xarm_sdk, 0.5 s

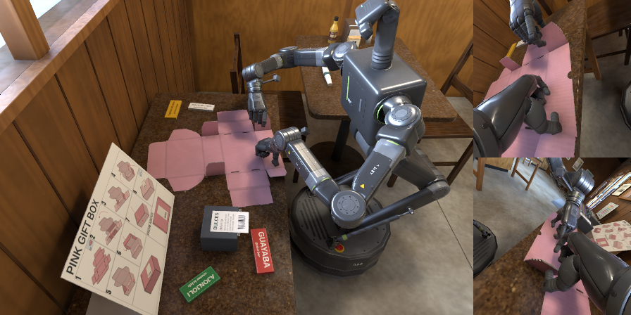R 429 -139 42, 0 21 -98, 0 98 21, 26, tips 16 18 107, 17 75 108, 6 43 74, -10 40 66, -21 39 60. L 431 33 -2, 1 0 -100, -41 91 0, 25, tips 16 -19 106, 16 -75 107, 6 -44 75, -10 -40 66, -22 -39 59. Base. Camera 690 922 899, -10 -71 -70, -99 15 0
right.set_servo_cartesian([429.0, -139.0, 42.3, 168.0, 0.1, 180.0])
right.set_gripper_position(232)
right.move_thumb(15.9, 17.9, 106.9)
right.move_index(16.6, 75.0, 107.8)
right.move_middle(6.2, 43.2, 74.0)
right.move_ring(-9.8, 39.7, 66.2)
right.move_little(-21.5, 38.9, 59.6)
left.set_servo_cartesian([430.6, 32.8, -1.8, -179.8, 0.4, -156.1])
left.set_gripper_position(226)
left.move_thumb(15.6, -18.7, 106.2)
left.move_index(16.4, -74.5, 106.8)
left.move_middle(6.5, -43.7, 74.7)
left.move_ring(-10.1, -40.2, 66.2)
left.move_little(-21.6, -38.9, 59.4)
base.move(0.0, 0.0, 0.0)

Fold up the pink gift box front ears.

right.set_servo_cartesian([429.1, -93.8, 20.3, 175.1, 0.3, 180.0])
right.set_gripper_position(226)
right.move_thumb(16.9, 18.9, 105.9)
right.move_index(16.5, 75.6, 107.0)
right.move_middle(6.2, 43.2, 74.1)
right.move_ring(-10.0, 39.8, 65.9)
right.move_little(-21.1, 38.9, 60.0)
left.set_servo_cartesian([429.7, 34.2, -8.8, -180.0, 0.2, -156.2])
left.set_gripper_position(242)
left.move_thumb(17.7, -17.8, 107.2)
left.move_index(15.4, -76.5, 108.7)
left.move_middle(6.5, -43.8, 74.8)
left.move_ring(-10.2, -40.3, 66.0)
left.move_little(-21.2, -38.9, 59.8)
